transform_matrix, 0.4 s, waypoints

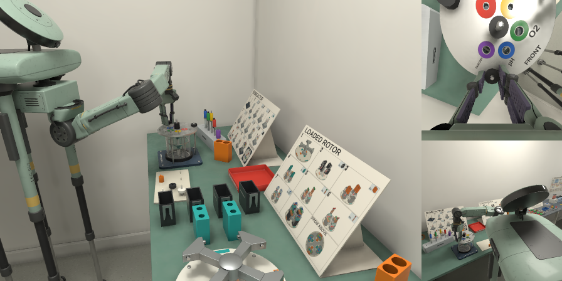R 513 339 174, 0 0 -100, -60 -80 0, 27. Base. Camera 985 -1035 624, -18 91 -36, 98 18 -3
matrix: 0.796 -0.605 -0.001 0.513 -0.605 -0.796 0.002 0.339 -0.002 -0.001 -1.000 0.174; gripper: 0.027
base: 0.000 0.000 0.000

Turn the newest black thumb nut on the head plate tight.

matrix: 0.417 -0.909 0.001 0.513 -0.909 -0.417 -0.008 0.339 0.007 0.002 -1.000 0.175; gripper: 0.019
